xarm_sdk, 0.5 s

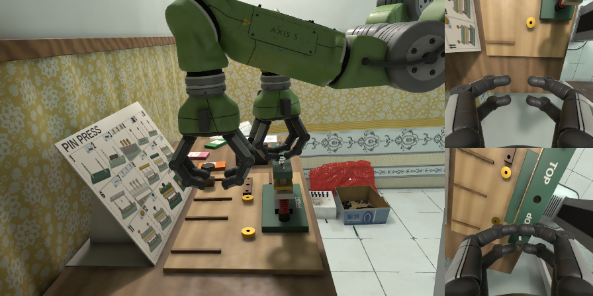R 380 65 168, 0 -1 -100, -92 -39 0, 0, tips 18 -7 130, 18 6 130, -18 13 131, -18 -12 131. L 485 256 195, 0 0 -100, -100 0 0, 24, tips 19 20 130, 18 -20 131, -18 -20 131, -18 20 131. Base. Camera 393 753 420, 14 -94 -31, -99 -12 -9
right.set_servo_cartesian([380.2, 64.8, 167.8, 179.9, -0.6, -67.4])
right.set_gripper_position(0)
right.move_thumb(18.4, -7.3, 130.0)
right.move_index(18.4, 6.0, 129.7)
right.move_middle(-18.4, 13.0, 130.8)
right.move_ring(-18.4, -12.2, 131.0)
left.set_servo_cartesian([484.9, 256.5, 195.4, 179.9, -0.2, -89.9])
left.set_gripper_position(160)
left.move_thumb(18.6, 19.9, 130.4)
left.move_index(18.4, -19.8, 130.8)
left.move_middle(-18.4, -20.1, 130.6)
left.move_ring(-18.4, 20.0, 130.8)
base.move(0.0, 0.0, 0.0)

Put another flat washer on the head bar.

right.set_servo_cartesian([379.6, 65.6, 164.1, 180.1, 0.0, -67.6])
right.move_thumb(18.4, -5.8, 129.0)
right.move_index(18.4, 4.2, 128.5)
right.move_middle(-18.4, 9.0, 128.7)
right.move_ring(-18.4, -8.2, 128.9)
left.set_servo_cartesian([484.9, 256.1, 195.5, 179.9, -0.1, -89.9])
left.set_gripper_position(159)
left.move_thumb(18.5, 19.8, 130.8)
left.move_index(18.4, -19.4, 130.8)
left.move_middle(-18.4, -19.7, 130.6)
left.move_ring(-18.4, 19.7, 130.6)
base.move(0.1, 0.0, 0.0)
